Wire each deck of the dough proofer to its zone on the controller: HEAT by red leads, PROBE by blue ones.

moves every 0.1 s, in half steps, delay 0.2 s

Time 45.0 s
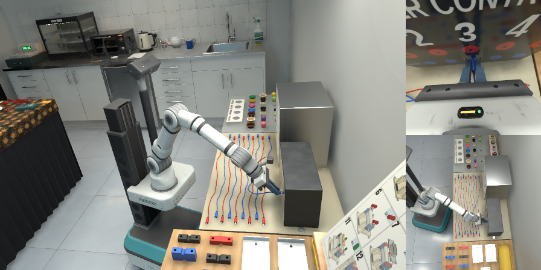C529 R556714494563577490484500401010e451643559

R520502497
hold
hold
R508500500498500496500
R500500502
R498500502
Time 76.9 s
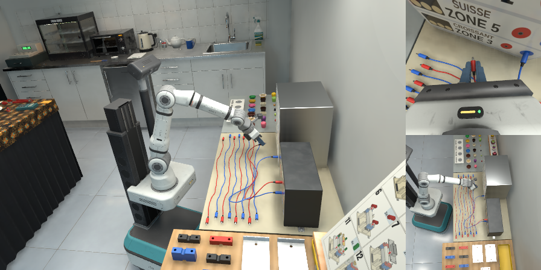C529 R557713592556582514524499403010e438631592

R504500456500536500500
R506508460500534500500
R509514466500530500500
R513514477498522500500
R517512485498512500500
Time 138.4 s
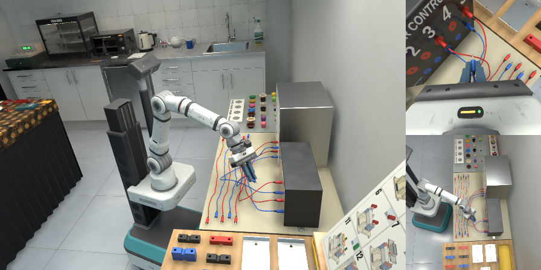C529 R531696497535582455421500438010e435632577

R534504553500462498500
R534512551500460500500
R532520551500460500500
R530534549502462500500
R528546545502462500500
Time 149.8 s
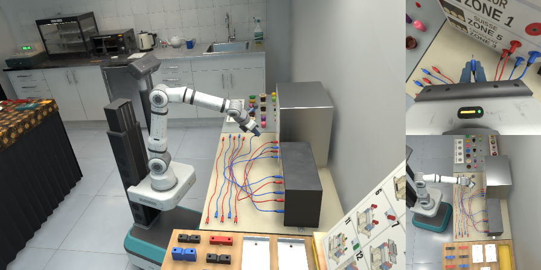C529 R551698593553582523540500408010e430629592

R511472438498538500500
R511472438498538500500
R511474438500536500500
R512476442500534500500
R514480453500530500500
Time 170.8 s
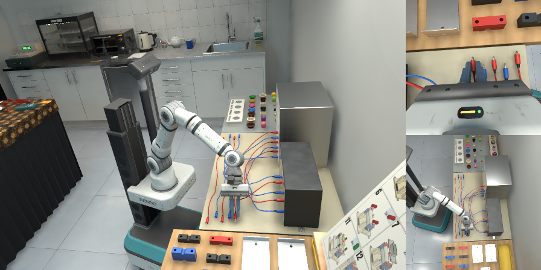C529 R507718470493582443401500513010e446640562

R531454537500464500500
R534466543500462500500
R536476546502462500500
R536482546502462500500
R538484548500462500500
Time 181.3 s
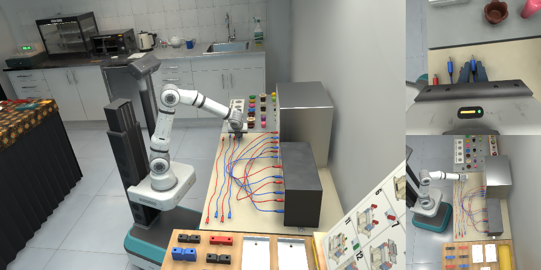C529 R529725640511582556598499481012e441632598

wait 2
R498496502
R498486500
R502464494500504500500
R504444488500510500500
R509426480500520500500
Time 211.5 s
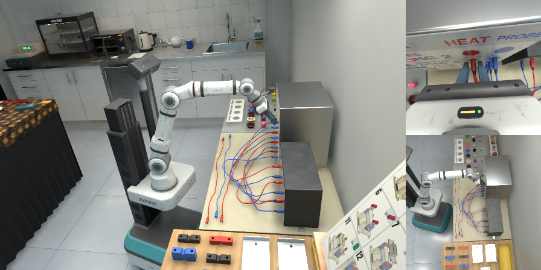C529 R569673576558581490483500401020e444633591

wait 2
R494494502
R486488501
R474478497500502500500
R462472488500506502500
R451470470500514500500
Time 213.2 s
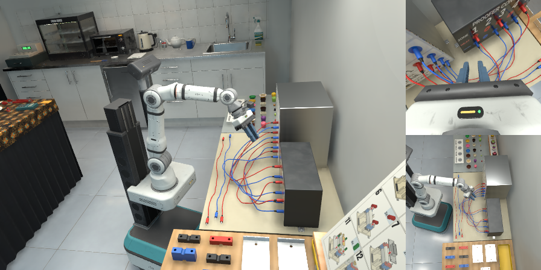C529 R539676540545581463437500423020e424628590

R445550418500536500500
R443550418500538502500
R443550416500538502500
R443550416498536500500
R443550416498536500500
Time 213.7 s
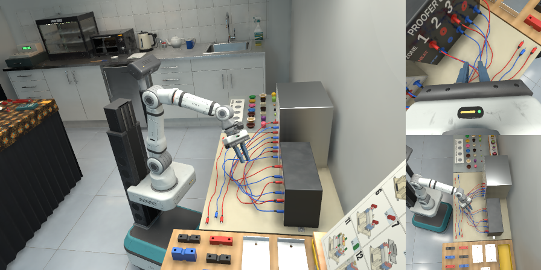C529 R524690518530582451414500448020e424628588

R443548418500536502500
R443550418500536502500
R443550418498536500500
R445550418498536500500
R445548420500534500500
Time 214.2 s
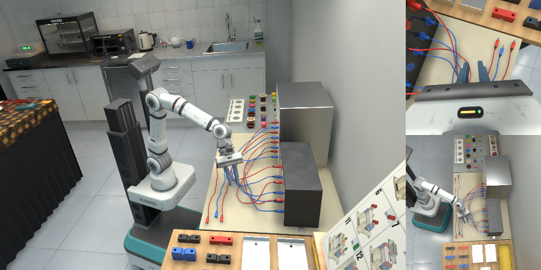C529 R509703496512582444402500479020e428630582

R447546424500534500500
R455542434500530500500
R466536451500522500500
R479524469498512502500
R491512486498506502500
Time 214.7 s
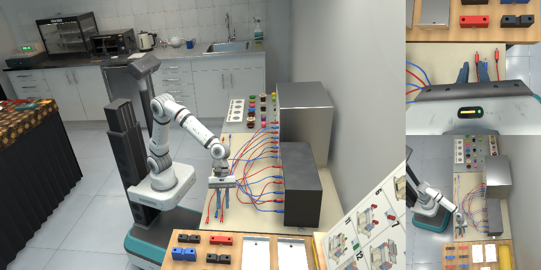C529 R495716476496582443400500508020e435633571

R498504496
hold
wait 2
R500504498500502500500
R500510494
R498518492
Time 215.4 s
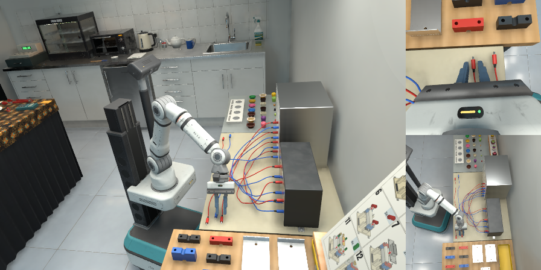C529 R493718473493582443401500512020e437635568

R498520492
R498520494500502498500
R500520498
R500516500500500500500
R500510500
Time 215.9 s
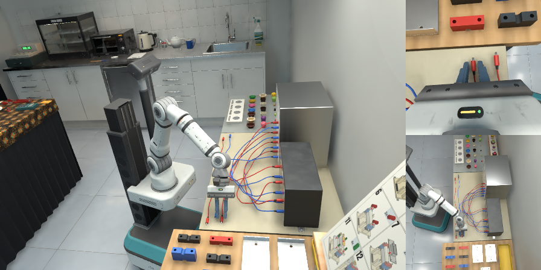C529 R493723471492582443401500514020e439636565

hold
R498504500
hold
hold
R500504500502500502479
hold
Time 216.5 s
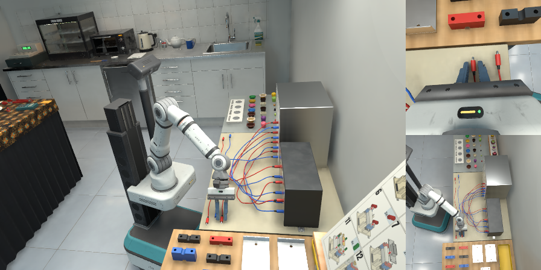C529 R493725471493582443401501514021e439636565

R498504500500500500500
hold
hold
hold
hold
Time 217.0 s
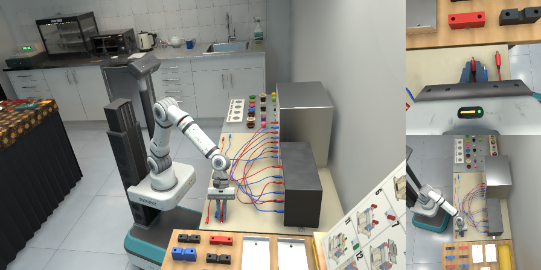C529 R493725471493582443401501514010e439636565

hold
R498496500
R500488500
R504470500500496500500
R510458502500490500500
R518452505500480500500
R526456505500472500500
R534464505500466500500
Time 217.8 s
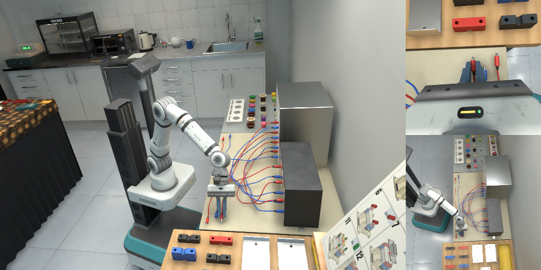C529 R494719471494582443401500510010e438635566

R540470508500464500500
R544476510500464500500
R544478510500462498500
R544478510500462498500
R542478510500462500500
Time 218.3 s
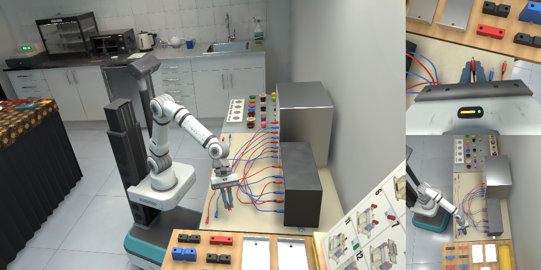C529 R503710473511582443402500481010e435634570

R544478510500462500500
R544478510502462500500
R542478510502462500500
R542480510500462500500
R542480510500462498500
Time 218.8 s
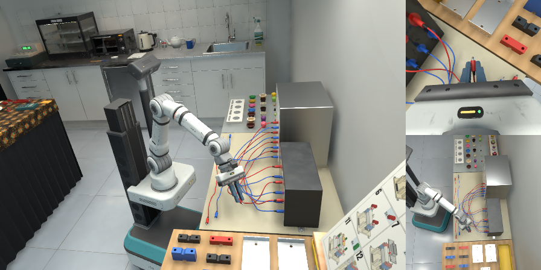C529 R515704476530582451414500448010e435634569

R544480512500462498500
R542478512500462500500
R544478512500462500500
R542482510500462500500
R542484510500462498500
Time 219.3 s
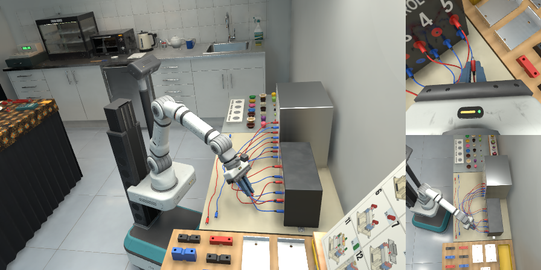C529 R526699479545582464437500422010e437635567

R542488512500462498500
R542496512500462500500
R540508510500464500500
R536516507500470500500
R530518503500480500500
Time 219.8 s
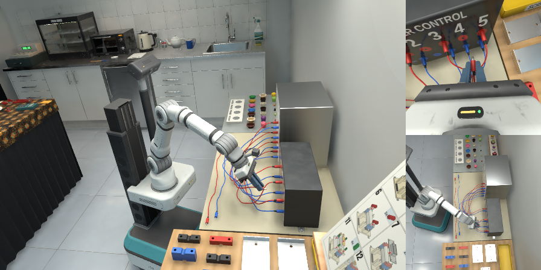C529 R537696481554582481467500406010e442639560

R526516501500488500500
R520510499500494498500
R514504499
hold
hold
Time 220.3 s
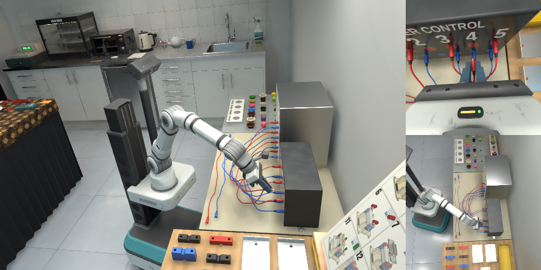C529 R545700482557582491484500401010e448643555

hold
R504500498
R512500496500500502500
R520500495
R522498495
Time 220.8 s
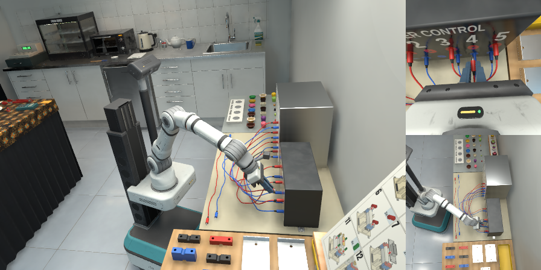C529 R546700482557582491484500401010e449644555

R522498495
R520500495
R518500497
R516498499
R518500499
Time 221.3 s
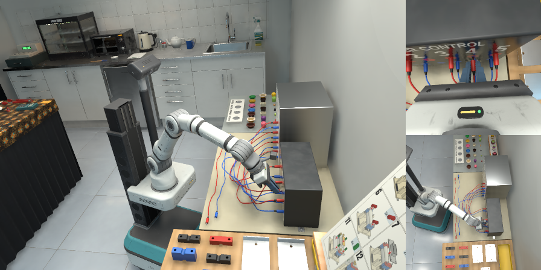C529 R552700480556582491484500401010e453647552

R522500497
R522502497
R522502497
hold
hold
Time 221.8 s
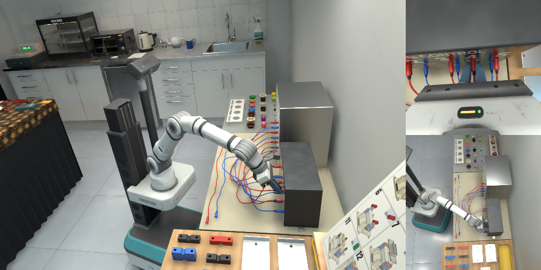C529 R554700480555583491484500401010e456650550

R506500500
R498498502
R496498502
hold
hold
R496498502500500500511
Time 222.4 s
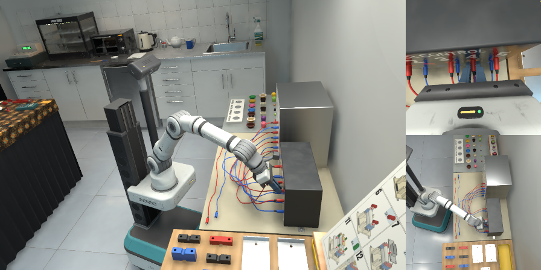C529 R554700480556582491484500401010e455649551

hold
hold
hold
R498498500
hold
hold
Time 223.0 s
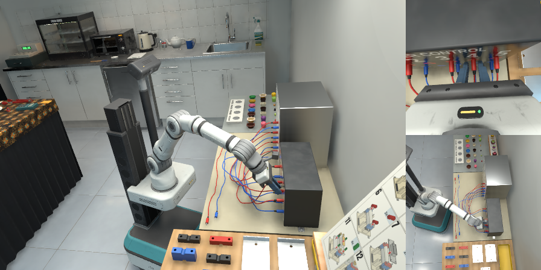C529 R554700480556582491484500401021e454648551

hold
R494494500
R486486503500498500500
R476476511
R467470523500494500500
R466466547500488500500
R467466571500482500500
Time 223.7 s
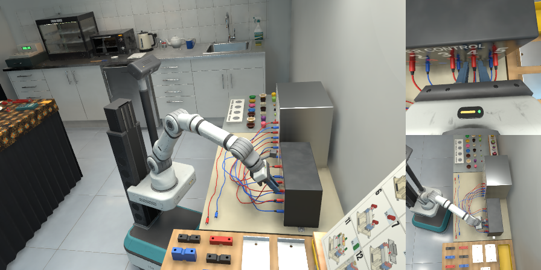C529 R551697481557582491485500401021e452646553

R474470593500476500500
R476474605502472500500
R478476609502470500500
R477476611500470502500
R479478611500468502500
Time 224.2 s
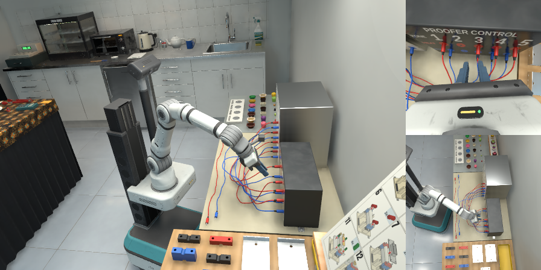C529 R543689501558582501502500400021e442637564

R479478611500468500500
R478476609502470500500
R477474611502470500500
R478476609500468500500
R478478609500468500500
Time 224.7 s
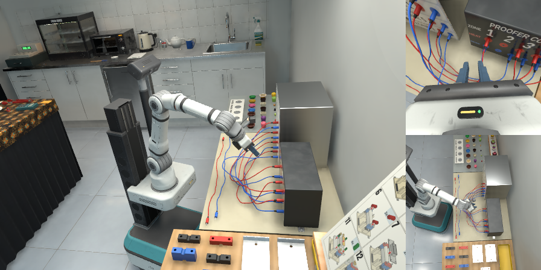C529 R537683530555582517530500404021e432631578

R478482609502470500500
R478488609502470500500
R478496609502470500500
R478506609500470500500
R478516609500470502500
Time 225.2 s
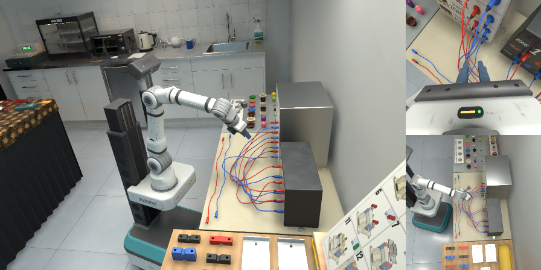C529 R531678560548582531555500416021e423628588

R478522609500468502500
R478528607502470500500
R478534603502470500500
R478542599502470500500
R480552595502472500500
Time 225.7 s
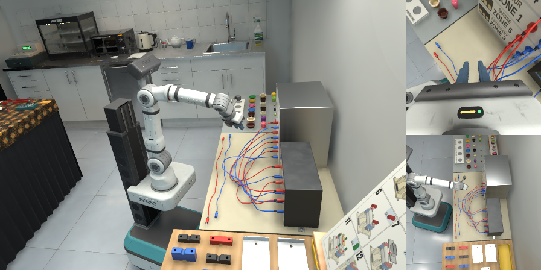C529 R526683589537582543576500435021e416627593

R480560593500472500500
R480562591500472500500
R480564589502472500500
R480564587502474500500
R482564587500474500500
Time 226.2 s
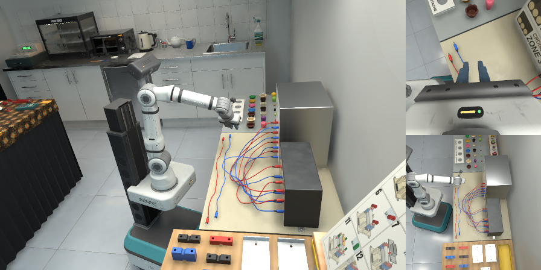C529 R520697615525582551590500457021e416627594

R483564581500474500500
R485560567500478500500
R488550552502484500500
R493532532502490500500
R497518514
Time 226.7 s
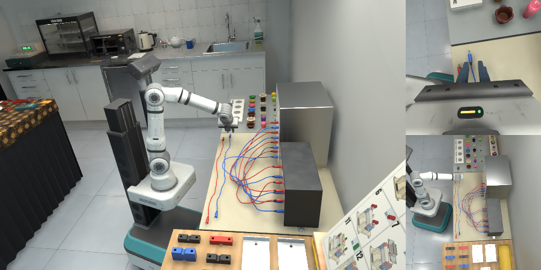C529 R516714636512582556598500479021e424628596

R498506504
R500502500500500500500
hold
hold
hold
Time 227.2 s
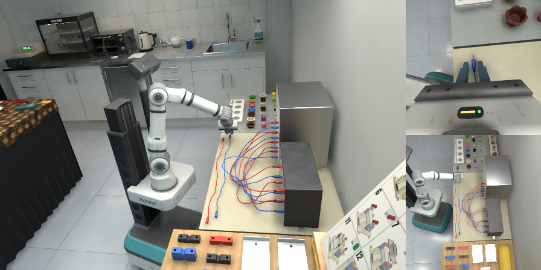C529 R515719641509582557599500484021e427629597

R500504504
R502510506
R502516508
R502520508
R500522506
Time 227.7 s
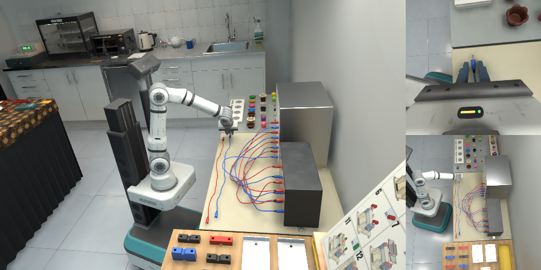C529 R515720642509582557599500483021e428629597

R500520502
R500514500
R500510500
hold
hold
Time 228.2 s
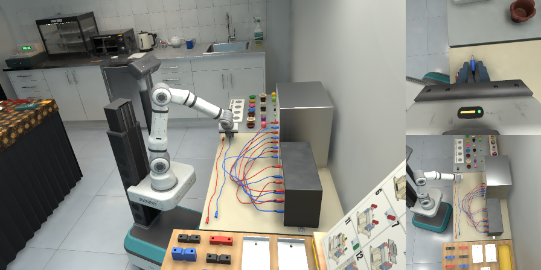C529 R515725643509582557599500484021e431629597

R500504500500500500479
hold
hold
hold
hold
hold
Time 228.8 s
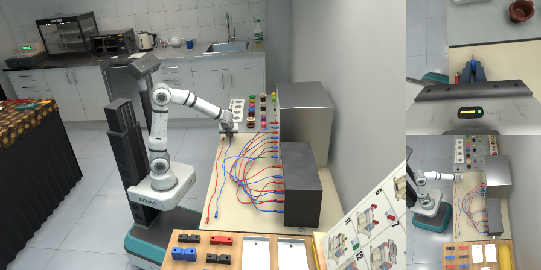C529 R515725643510581557599499483011e431629597

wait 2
R498498500
R498486500
R502464496498504500500
R506442488498510500500
R511422478500518500500
R517412469500526500500
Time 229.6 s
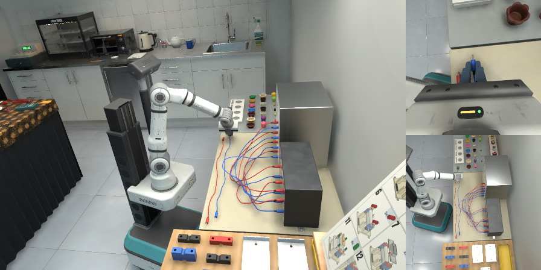C529 R516720642511582556598500481010e429629597

R524412457500532500500
R528418451500536500500
R532432443500538500500
R535444437500538500500
R537454433500538500500
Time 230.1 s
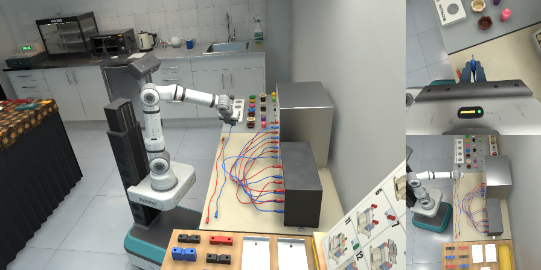C529 R521698632525582551590500456010e417628595

R537458433500538500500
R537460433500538500500
R537460431498538500500
R537460429498538500500
R537460431498538500500
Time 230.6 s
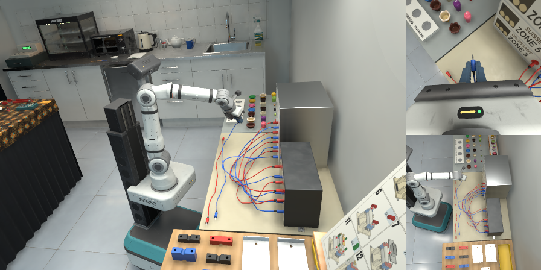C529 R531686614541582540569501428010e414627594

R537460431500538500500
R537460431500540500500
R537460429498540500500
R537460429498538500500
R535460431500538498500
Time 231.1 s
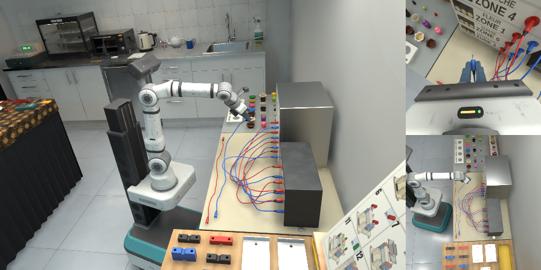C529 R540675595552582523539501408010e417628594

R535460431500538498500
R535458431498538500500
R537462431498538500500
R535464435500536500500
R532468443500530500500
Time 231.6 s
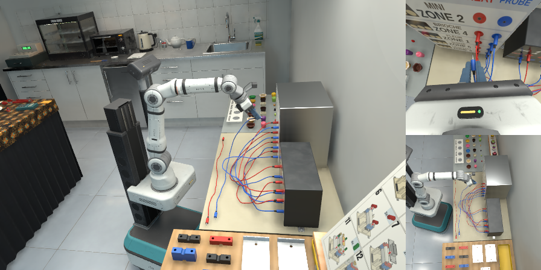C529 R550664577557582503505500400010e424628592

R532480459498522500500
R529490473498514500500
R521494487
R514498495
hold
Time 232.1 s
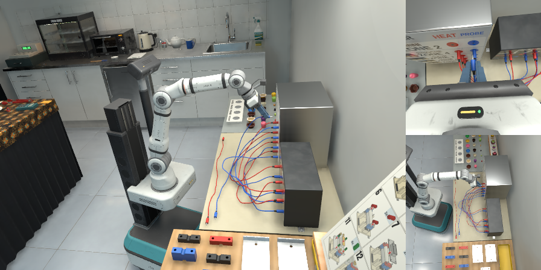C529 R558658565556582491484500401010e435631589

hold
hold
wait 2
R506500498
R512500496500502498500
R520500495
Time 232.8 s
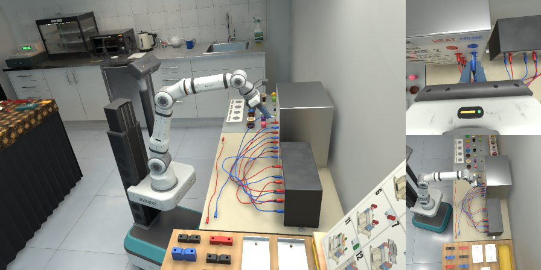C529 R559658565556582491484500401010e437631589

R522498495
R522500495
R518502497
R516500497
R518500497
